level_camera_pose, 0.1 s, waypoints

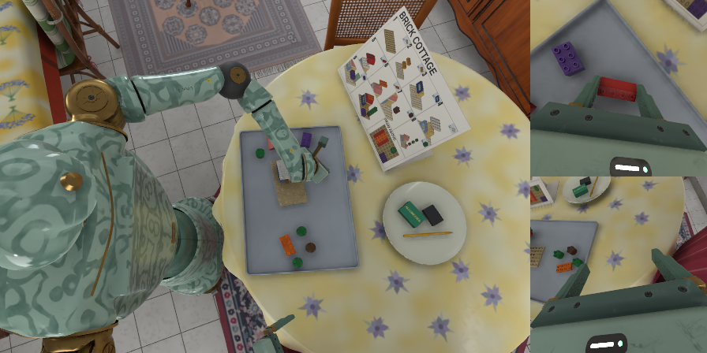R 93 874 -209, 70 64 30, 40 0 -92, 110. L 186 999 305, 40 86 33, 65 -1 -76, 62. Base. Camera 1039, 1 97 25, 100 -1 0
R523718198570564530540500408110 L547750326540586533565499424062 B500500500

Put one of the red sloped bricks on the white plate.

L547745326546583531557499418052 B501500500
